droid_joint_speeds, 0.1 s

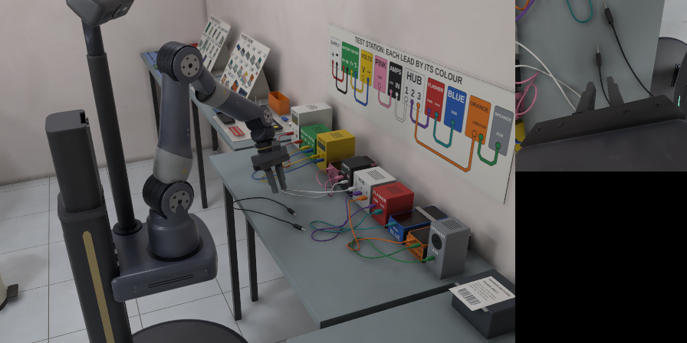R joints -21 18 108 -27 57 107, 405 45 865, 14 -35 -93, -94 -35 -1, 24. Torso joints 385. Base. Camera -89 -1303 1638, 27 85 -45, 95 -32 -4

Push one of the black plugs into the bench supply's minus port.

[0.19, 0.02, 0.04, -0.12, -0.09, -0.18, 0.78, 0.000, 0.000, 0.000, 0.00]
